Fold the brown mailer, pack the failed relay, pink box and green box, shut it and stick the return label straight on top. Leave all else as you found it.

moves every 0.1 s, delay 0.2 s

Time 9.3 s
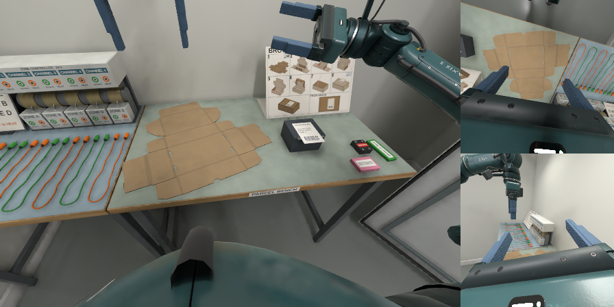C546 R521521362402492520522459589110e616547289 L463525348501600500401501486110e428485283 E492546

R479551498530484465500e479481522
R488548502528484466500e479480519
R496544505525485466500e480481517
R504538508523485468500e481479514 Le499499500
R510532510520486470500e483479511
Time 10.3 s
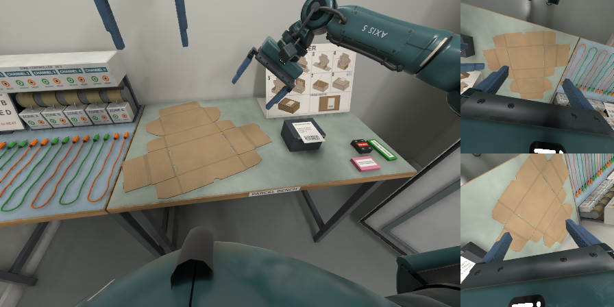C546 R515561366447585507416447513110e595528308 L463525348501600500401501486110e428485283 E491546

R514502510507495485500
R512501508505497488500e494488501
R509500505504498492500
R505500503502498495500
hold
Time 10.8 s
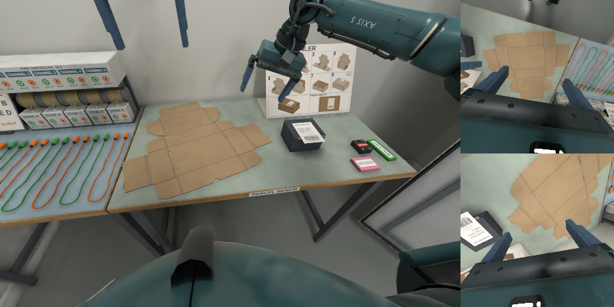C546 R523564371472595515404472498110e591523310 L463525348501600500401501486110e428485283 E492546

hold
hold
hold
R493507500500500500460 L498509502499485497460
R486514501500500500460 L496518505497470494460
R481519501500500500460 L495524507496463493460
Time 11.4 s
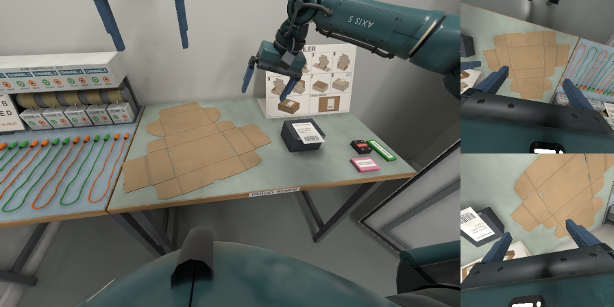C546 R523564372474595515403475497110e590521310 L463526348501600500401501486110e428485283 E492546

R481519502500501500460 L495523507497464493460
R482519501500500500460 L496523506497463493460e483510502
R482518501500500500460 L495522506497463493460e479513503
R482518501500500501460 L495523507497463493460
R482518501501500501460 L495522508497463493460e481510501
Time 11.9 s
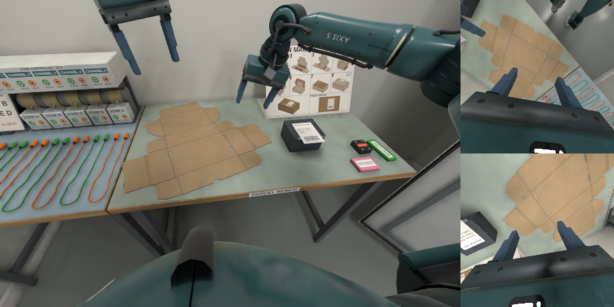C546 R516572372475596515403475497078e584525313 L462535350512599498422508438077e421489284 E492546

R482519501501500500460 L496522508496463493460e482511500
R482518501500500500460 L495523508496463493460e483509499
R482518502500500500463 L494523508497464493463e482510498
R483518502 L494524508497463493500
R482519501 L495526508496463494500e487510499
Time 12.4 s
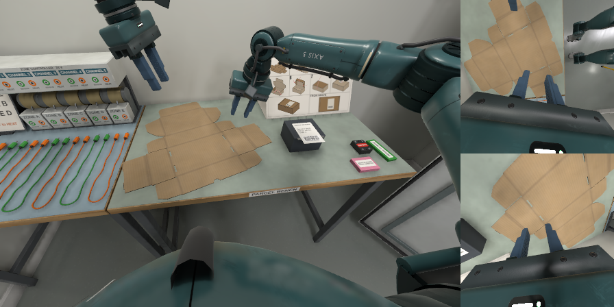C546 R505582373474595515403474497028e578528316 L459548355525597504486508401027e412495285 E491546

R483519502 L495529508494463495500e490511502
R485520503 L495534507493463495500e491515505
R487520505 L495538507491464496500e494518507
R487520506 L495545506489464496500e498523512
R488520508 L496548507488465497500e502524514
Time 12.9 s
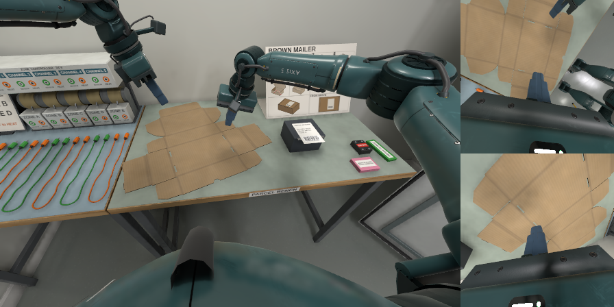C546 R497592374474595516403474497000e570533319 L456563359529595513550497413000e405501286 E492546

R489521508 L496551506487465497500e504528516
R490522509 L497552507486465497500e506532517
R492522510 L495556509486466497500e507538517
R494522511 L494558512488468498500e512540518
R494522512 L492560515489471498500e517543517
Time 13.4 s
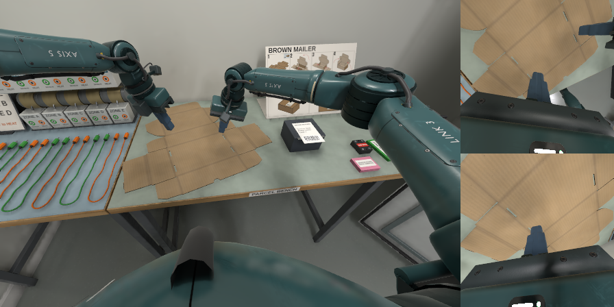C546 R491603378474595515403474497000e561539320 L454588362527596509590478463000e406514293 E491546

R494520511 L492554516491475498500
R496512507 L494535511495485499500
R499504502 L498512504
L500499501500499500500
L500499500500500500500
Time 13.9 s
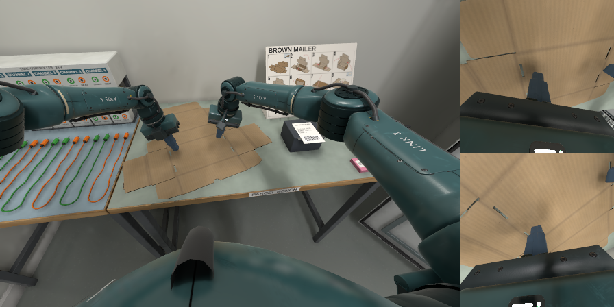C546 R488614383474595515403474497000e553546320 L451615369528596503595472512000e414535300 E492546

hold
hold
hold
R500500500
R500502501
R499505501
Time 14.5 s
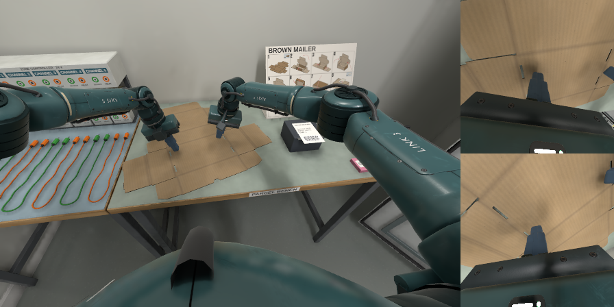C546 R488614383474595516403474497000e553546320 L451615369528596504595472512000e414535301 E492546

R499506501
R500506501
R500505501
R500505500
R499505500
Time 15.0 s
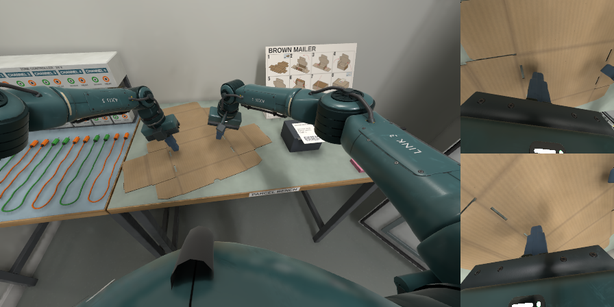C546 R488616383474595516403474497000e552547320 L451615369528596504595472512000e414535301 E492546

R500506501
R499506501
R500506501
R499506500
R500506501
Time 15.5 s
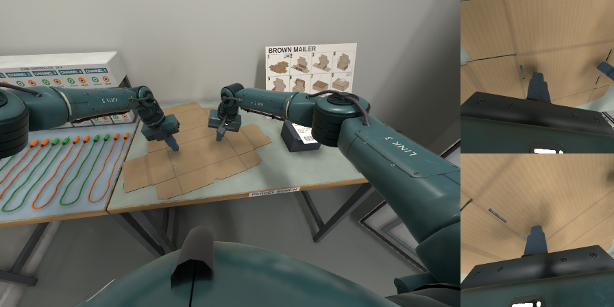C546 R488619383474595516403474497000e550549320 L451615369528596504595472512000e414535301 E492546

R500505501
R500506501
R500508501
R500500500
hold
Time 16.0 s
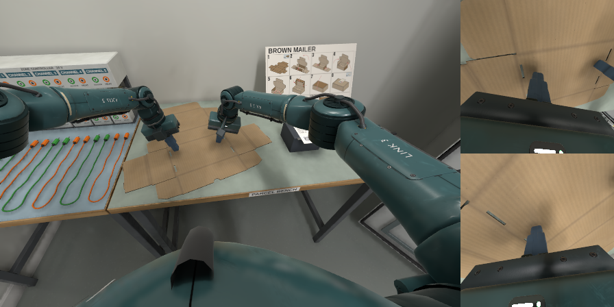C546 R487621384474595516403474497000e549550320 L451615370528596504595472512000e414535301 E492546

hold
hold
hold
hold
R501505501 L497511501
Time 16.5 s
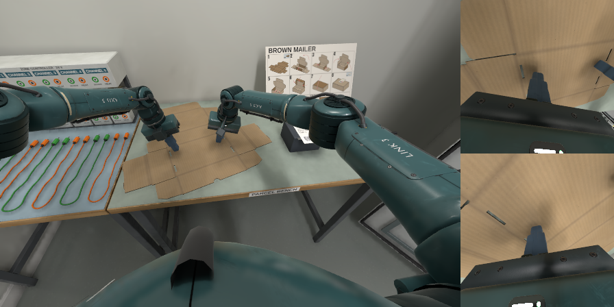C546 R487620384474595516403474497000e549550320 L451615369528596504595472512000e414535301 E492546

R501509502 L495520502
R501509502 L497518502
R501509501 L500508501
R502509494 L500507494
R503509485 L502507485
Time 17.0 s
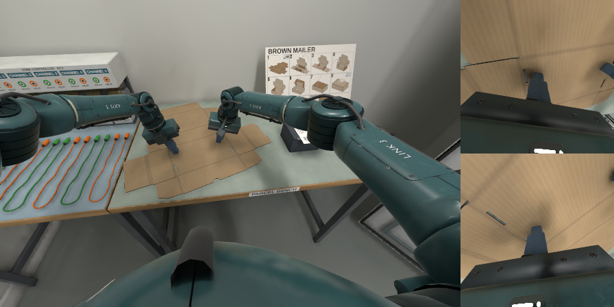C546 R487621385474595516404474497000e549551320 L450619370528596504595472512000e415539302 E492546

R506510468 L504507469e475490490
R507511454 L506508455498500501500e469488485
R508511444 L508509445e466488481
R508512440 L509509443e468492480
R509513438 L509509443e472495481
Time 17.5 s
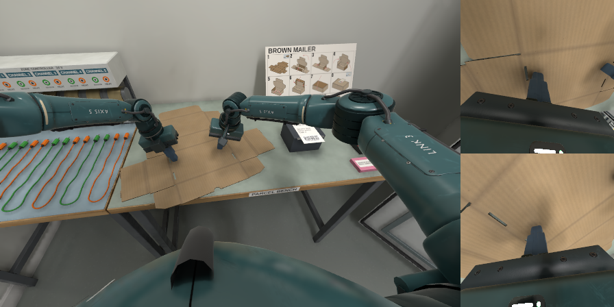C546 R489620372473595518404474497000e561548320 L451619358527596505595472512000e406533297 E492546

R510512440 L508509448e477498483
R511513443 L507509456e482502486
R513513445 L507508465e486503489
R513513449 L507509475498500500500
R513513455 L507508485
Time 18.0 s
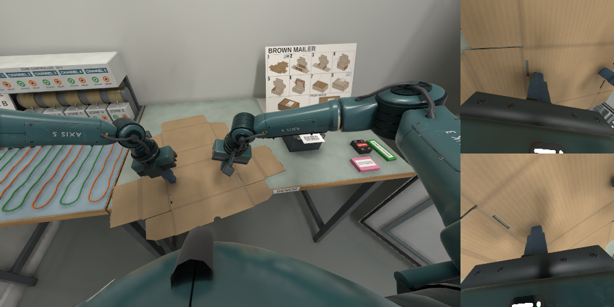C546 R493619346473594519404473497000e576543318 L454618334527596505595472512000e392528288 E492546

R510513466 L506508495
R508513477 L505508502
R506513486 L504508504
hold
hold
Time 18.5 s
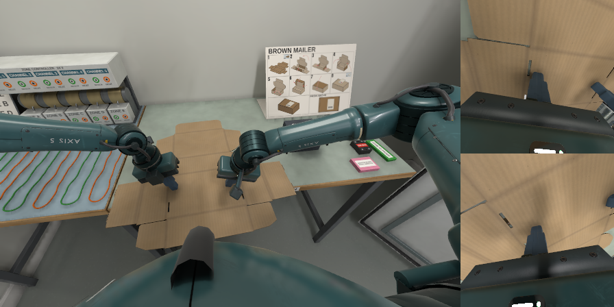C546 R497620332473594519404473497000e583542316 L456619330527596503596473512000e391529288 E492546

R503513494
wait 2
R500506489496499498500 L494488505501500497540
R497498485495498498500 L486470507502499493540
R493491483496497498500 L477464510504499485540
R491486484497497498500 L472471511505499478540
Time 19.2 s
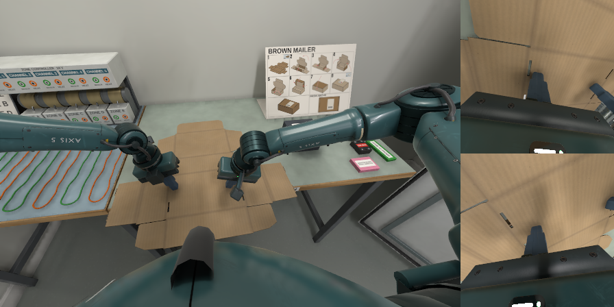C546 R497620330473595518404473497000e583542315 L456618330528596503595472512000e390529287 E492546

R488489483497496498500 L469478516505498475540
R485496480497495498500 L469480517505498474540
R484500476497495498500 L469480517506498474540
R484501476497495498500 L469480516507498474540
R485504479497496499500 L470480517506499474540
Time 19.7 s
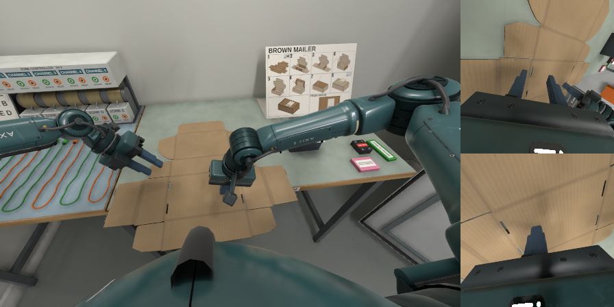C546 R492615320476596510403476492000e578540317 L442602337560579511578439512045e375536269 E492546

R487508482497496499500 L471482517506499474540
R488510483498496498500 L475489516506498474538
R489511483498496498500 L480497514506498474500
R493513490 L486508512506499475500
R498516497 L491514510506498477500
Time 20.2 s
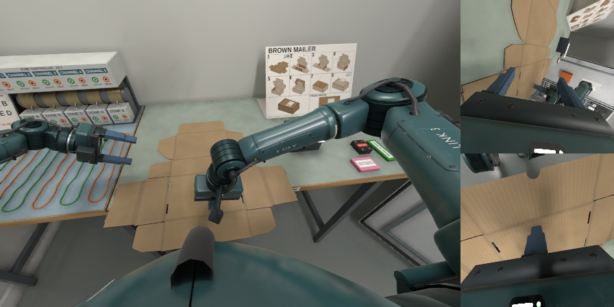C546 R484618310478597504403479485000e568542319 L426593347588542520542409506090e372549264 E491546

R500517500 L496512506504498485500
R500515500 L498505503502499494500
R500509499
hold
hold
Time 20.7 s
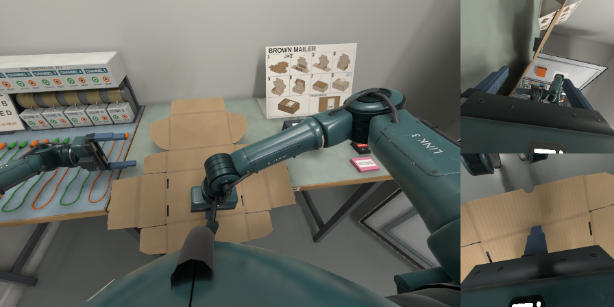C546 R482625307479598502404479484000e565547319 L421597351596510524511401499110e379562269 E492546

hold
hold
L517507502500507497500
L535513504501512495500
L547512507500510496500
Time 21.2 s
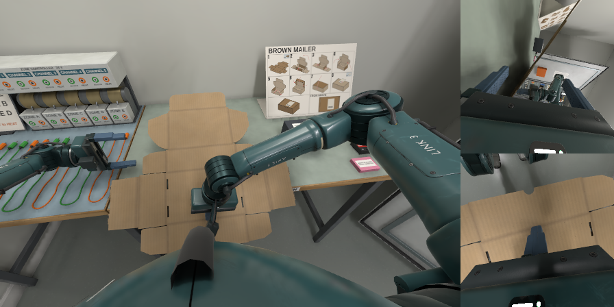C546 R482625307479598502404479484000e565547319 L421597351596510524511401499110e379562269 E492546

L546505507500504498500e513504513
L546501506
R500499501 L544501506
R500490503 L528501504
R499479509e501485501
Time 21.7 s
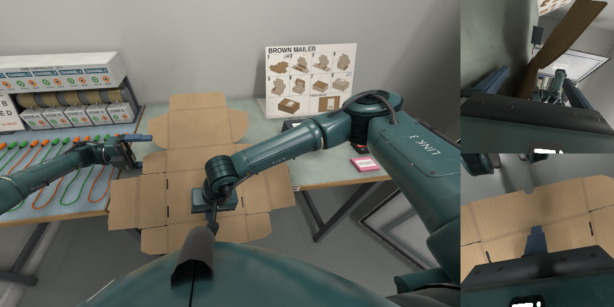C546 R482625307479598502404479484000e565547319 L443601354599505512505400497110e389566279 E492546

R495477521501501501500e500483501 L500500500
R491481536503502501500
R490492545505502501500
R490503544507502501500
R493514529506501501500
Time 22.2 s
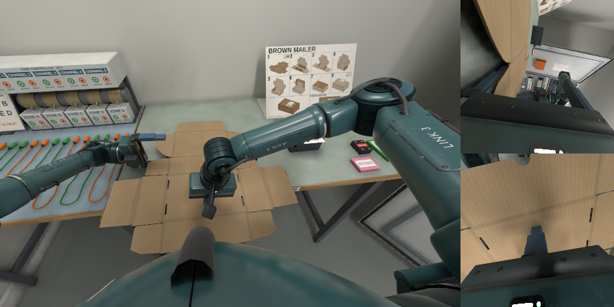C546 R481617315478597504403479485000e565542320 L450601354599505513505400497110e390567279 E492546

R497520511504501501500 L500500499503500501500
R500516502503500501500 L504498490517501505500
R500516502504500500500 L508497482530502508500
R500515502506500500500 L509494478532503509500
R500515502509501500500 L507491478528504508500
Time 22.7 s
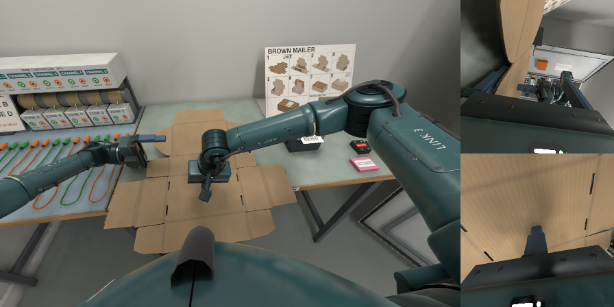C546 R478620328476596513404478485000e563543321 L450601354599507514509401488110e388567278 E491546

R500515502513501501500 L506492478525504507500
R500515502517500501500 L505494478524505506500
R500516503519501499500 L505497476525506506500
R500516503519503497500 L505500474525506507500e487495481
R500516503520505495500 L505503472525506507500
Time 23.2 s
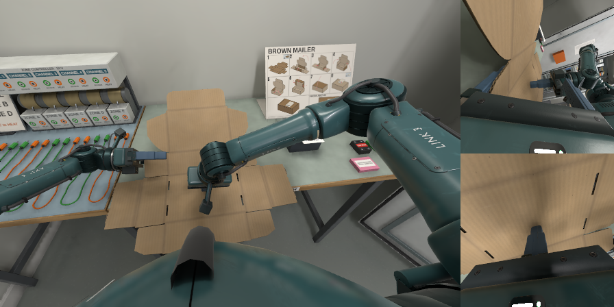C546 R478619327475592531404480481000e562543321 L453598343598515515521423440110e378565267 E492546

R500515504519506493500 L504505473525507507500
R500515504517507493500 L503508474526508507500
R500515504515507495500 L502510476526508507500
R500514504509504498500 L501513477526508507500
R500514504503501499500 L500515479524507507500
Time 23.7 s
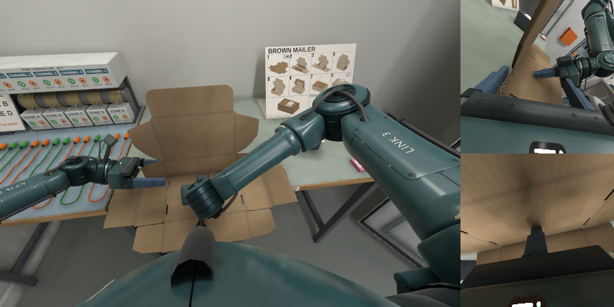C546 R478619327487577563401496484000e548546321 L454600330597521515522462410110e373564257 E492546

L500515482518506505500
L500512485510504503500
L500507491504502502500
L500504496
L499499504499501499500
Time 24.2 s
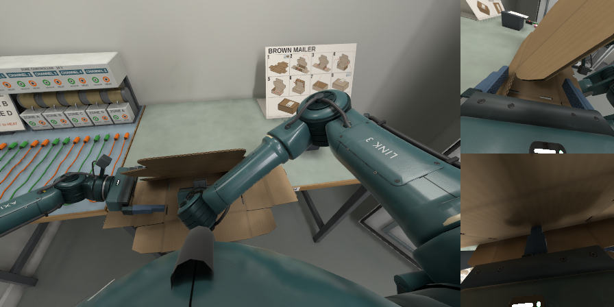C546 R477619328491569572401500488000e543548320 L455606321596525514515498401110e371565250 E492546

R503515498494500499500 L498496513499501497500
R503515498493500499500 L497496520500501496500
R503515499490498500500 L497499524500500496500e509506518
R503515498485496502500 L497504527500500495500
R504516498479494504500 L493507529500500495500
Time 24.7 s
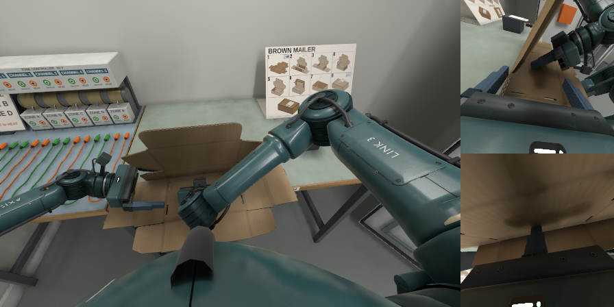C546 R477619329490570571401499488000e544547320 L454605325596522514514501401110e372567253 E492546

R504516498476493506500 L475507523
R504516497476493506500 L456503512500500499500
R504517497477496503500 L445495494
R504517497479498499500 L449489481
R504516497485500498500 L467491484
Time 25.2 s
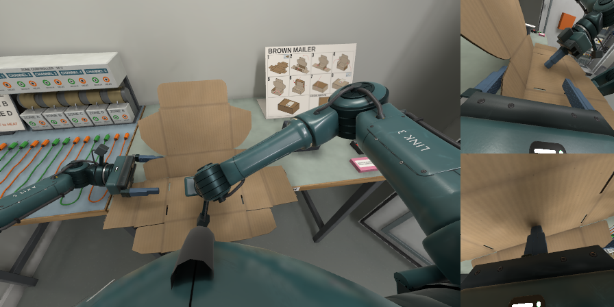C546 R477619329476585546403484480000e559544321 L444607335598516514514500401110e377571260 E491546

L488497494
hold
hold
hold
hold
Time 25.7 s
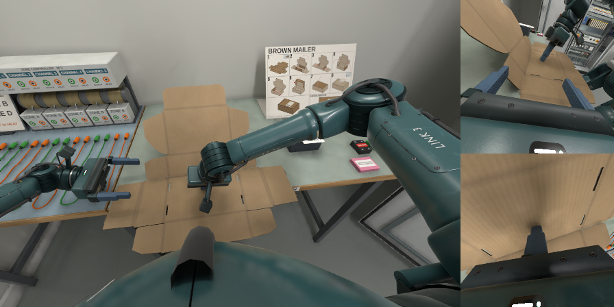C546 R477620329474592529404478481000e562542320 L430604330598516514514500401110e373567253 E491546

hold
hold
hold
L500502502
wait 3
R504516496492499497500 L499503480499498500460
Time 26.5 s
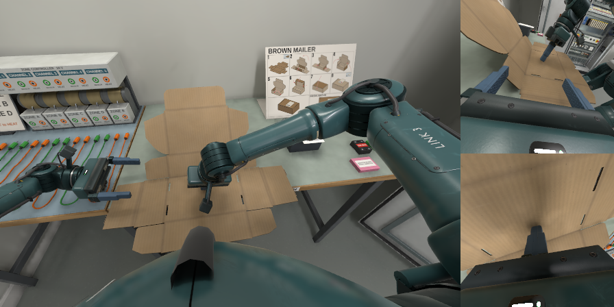C546 R477620329474592529404478481000e562543320 L430604330598516514514500401110e373567254 E492546

R504516496486498496500 L499506460499497501460e483483463
R504516496485498496500 L498507448500496502460
R504516496486499496500 L498506449500496501460
R504516496486500496500 L498506450500496501460
R504516496487500496500 L498507450499497501460
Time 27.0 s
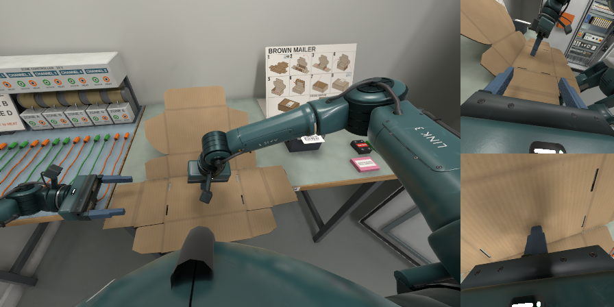C546 R477620329475596515404478482000e563542320 L429606314597518518519500402087e367561241 E492546

R504515496491500497500 L498508449499497501460
R504515496 L499511453500497501460
L502524464500498501460
L506538476500499500460
L514544490500499500463
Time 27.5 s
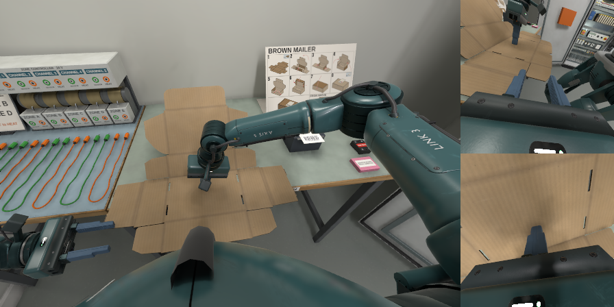C546 R477620329477597501404477485000e562544320 L428611288595520525525500403042e363547224 E492546

L523541499
L536524506
L546507509
L551497510e504514512
L549493510
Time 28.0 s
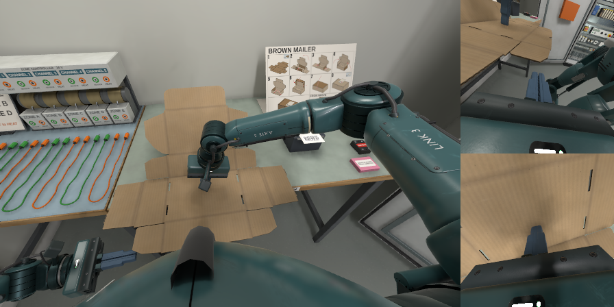C546 R477620329477597501404477485000e562544320 L440628285594520526527501404000e366559227 E492546

L531484508
L514475506499501500500
L502471505499502501500
L500472506500502501500
L499472509500502500500
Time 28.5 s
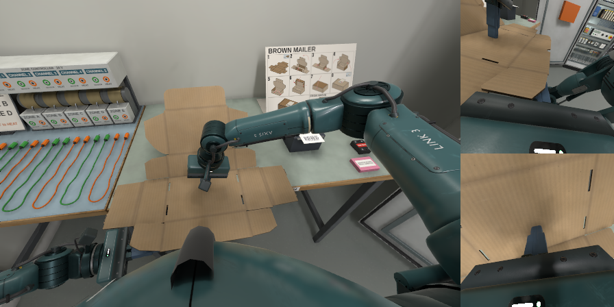C546 R477620329477597501404477485000e562544320 L457620289594521525526500403000e367562231 E492546

L498473513500502500500
L497476520500503500500
L497480525
L496486528500502500500
L495492528
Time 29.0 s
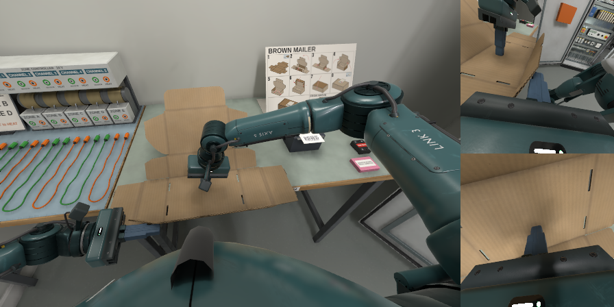C546 R477620329477597501404477485000e562544321 L456607295595523521521500402000e365556232 E492546

L495498526500501501500
L495501525
L496504523500501501500
L496506521
L497505514
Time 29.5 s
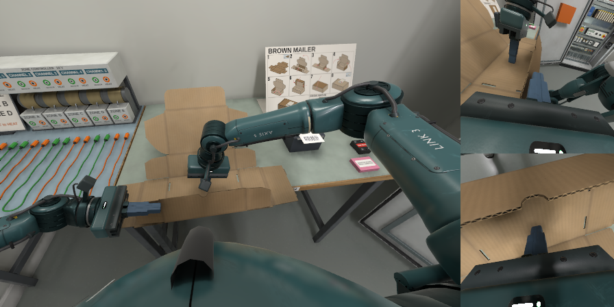C546 R477620329477597501404477485000e562544321 L455604307596524517518499402000e366558239 E492546

L498503505
L500500493501498500500
L502498483501497499500
L503500475
L501505473499497500500
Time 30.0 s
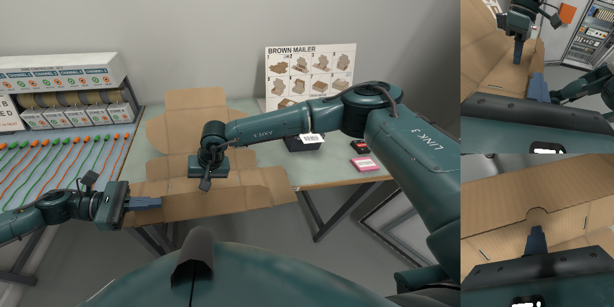C546 R477620329477597501404477485000e562544320 L455604308596524518518500402000e367560241 E492546

L493512473498494504500
L484517475497492509500
L475520480497494512500
L473521485496498512500
L482514492497500508500
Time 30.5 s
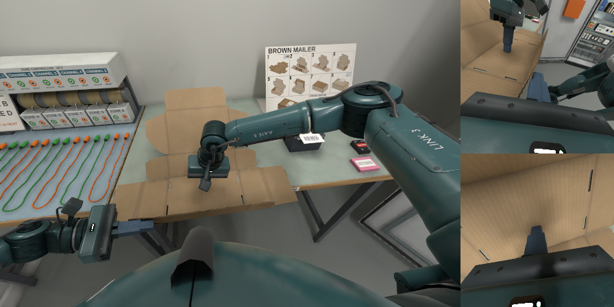C546 R477620329477597501404477485000e562544321 L451608294591531526527500404000e364552230 E492546

L493506497
hold
hold
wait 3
L494494510499501501500
L489489519499502502500
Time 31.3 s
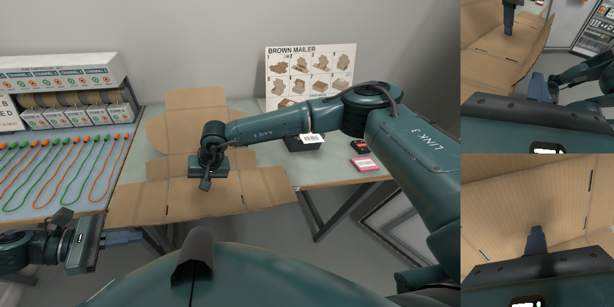C546 R477620329477597501404477485000e562544320 L445613291588541526528500404000e363547225 E492546

L492487527499503504500
L500489531499504504500
L510492533499504505500e502512527
L518495532499503505500
L525499525499503505500
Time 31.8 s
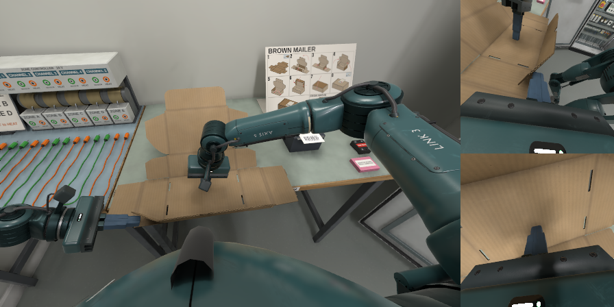C546 R477620329477597501404477485000e562544321 L443608301587545521524500403000e364550230 E492546

L529503517499503505500
L532506505499504505500
L532506497499504504500
L524506493499502503500
L514505494499501502500
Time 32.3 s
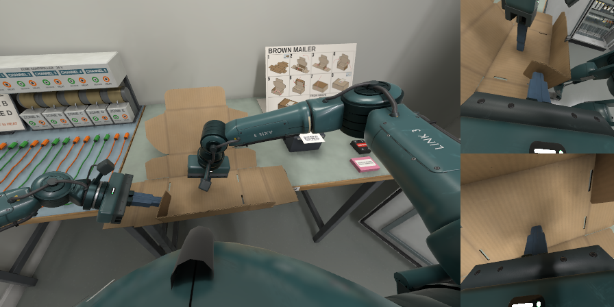C546 R477620329477597501404478485000e562544320 L456607311584553514517500401000e367556246 E492546

L506503497
L499501500
L482497507500498498500
L465495511501496495500
L458494500501495493500
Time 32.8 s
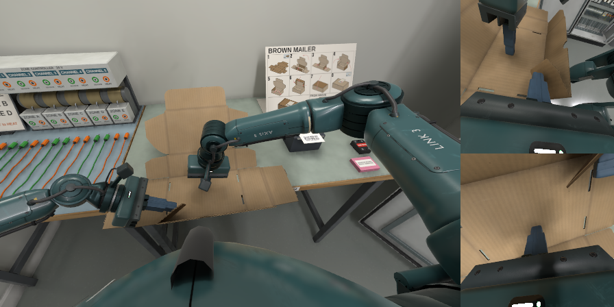C546 R477620329477597501404477485000e562544320 L463609308582556512514500401000e368557249 E492546

L458496487501495493500
L453494491502497491500
L449493505502500490500
L455496524502502491500
L466503539501502494500e506516528
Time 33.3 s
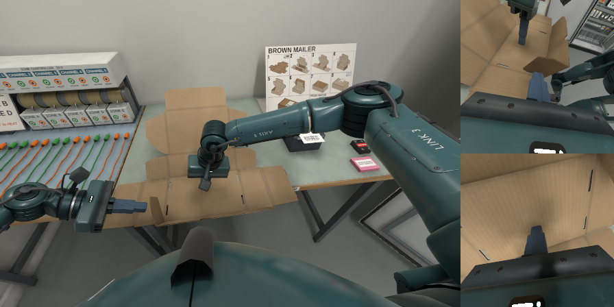C546 R477620329477597501404477485000e562544321 L442606307587546519521500402000e364552235 E492546

L478509550501502496500
L484512555500503498500
L487514555500503499500
L489514555500502499500
L496514552500502499500
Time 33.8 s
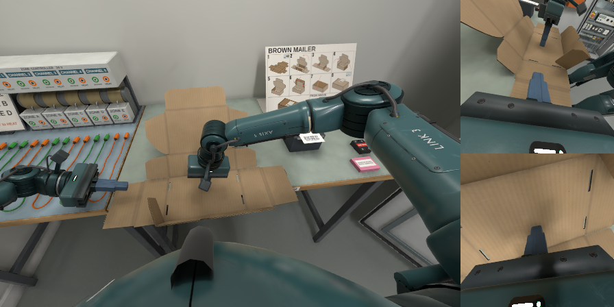C546 R477620329477597501404478485000e562544320 L425607327592535517518500402000e369560249 E491546

L505514547
L524513533499501501500
L542512515
L535503498500498501500
L514492488500496502500e478491476
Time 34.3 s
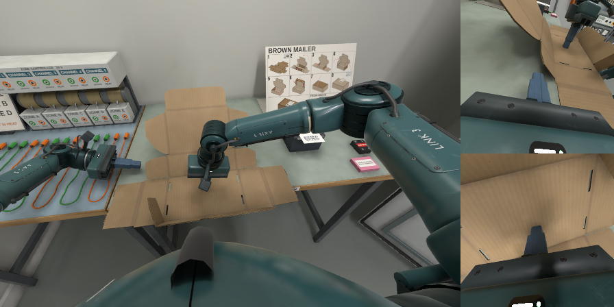C546 R477620329477597501404477485000e562544320 L426613351593534513514500401000e386569274 E492546

L502483482500493503500e470483467
L506481478499490503500e469480462
L515483478499489504500e474482464
L524486480499489504500
L533492486499490503500
